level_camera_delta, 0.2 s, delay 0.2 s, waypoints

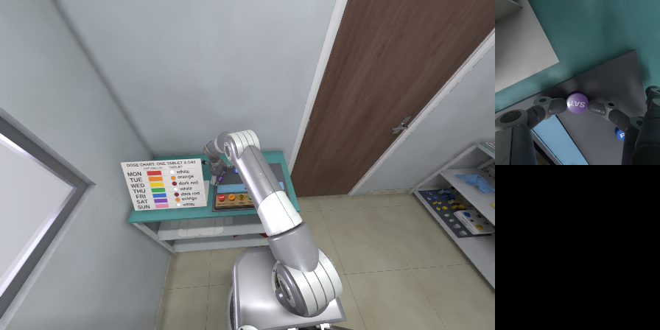R -184 900 656, 2 100 5, 40 -5 92, 32, tips 0 -29 158, 30 119 161, 0 26 160, -30 119 162. Base. Camera 921, 0 76 65, 100 0 0

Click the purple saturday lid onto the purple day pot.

R525460489500500500485t500505499i500494505m500491497r500493505 B500500500
